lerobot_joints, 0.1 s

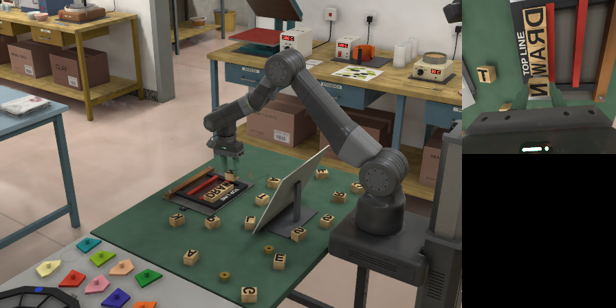R joints -3 58 65 0 63 -87, 656 -35 76, -10 0 -99, 99 0 -10, 41. Torso joints 533. Base. Camera -433 1418 1024, 54 -72 -43, -81 -59 -2
{"j1.pos": -2.8, "j2.pos": 57.8, "j3.pos": 64.6, "j4.pos": 0.3, "j5.pos": 63.4, "j6.pos": -87.4, "grip.pos": 37, "t1.pos": 533.2, "forward.pos": 0.0, "left.pos": 0.0, "turn_left.pos": 0.0}

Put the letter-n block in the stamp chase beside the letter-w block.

{"j1.pos": -2.7, "j2.pos": 58.5, "j3.pos": 64.7, "j4.pos": 0.3, "j5.pos": 62.7, "j6.pos": -87.0, "grip.pos": 27, "t1.pos": 533.2, "forward.pos": 0.0, "left.pos": 0.1, "turn_left.pos": 0.0}
